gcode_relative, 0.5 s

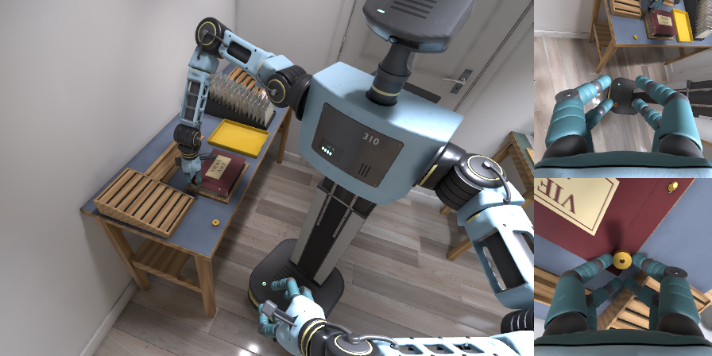R 250 -472 864, 0 0 -100, 54 84 0, 23, tips 19 -20 131, 19 19 131, -19 8 128, -19 -9 128. L 453 80 1113, -24 -63 -74, -90 -14 41, 31, tips 19 24 131, 19 -23 131, -19 -23 131, -19 23 131. Base. Camera 638 140 1667, -56 -39 -73, -66 74 11

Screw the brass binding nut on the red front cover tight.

T1 G91 G1 X-3.4 Y18.8 Z1.7 A0.1 B0.1 C62.4 S28.7
T1 M100 (thumb) 0.0 -1.0 0.1
T1 M100 (index) 0.0 1.5 0.2
T1 M100 (middle) 0.0 10.5 3.4
T1 M100 (ring) 0.0 -9.9 3.4
T2 G91 G1 X0.0 Y0.0 Z0.0 A0.0 B0.0 C0.0 S30.9
